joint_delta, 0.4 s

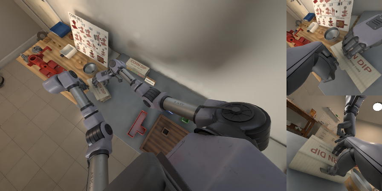R joints 40 -9 56 57 -71 -75, 642 17 909, 16 48 -86, 27 82 51, 48, tips 15 15 124, 23 78 125, 5 79 125, -14 79 121, -35 79 109. L joints 46 -14 61 -1 -86 -3, 652 103 957, -28 -7 -96, -93 25 26, 0, tips 21 -44 80, 20 -47 125, 5 -43 75, -11 -40 66, -27 -38 59. Torso joints 500. Base. Camera 199 -34 1585, 24 -20 -95, -65 -76 0

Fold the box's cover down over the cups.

R501498496498502499500t500500499i500501501m500500500r500500500l500500500 L489500466499545498500t500500500i500500500m500500501r500500500l500500500 B500500500
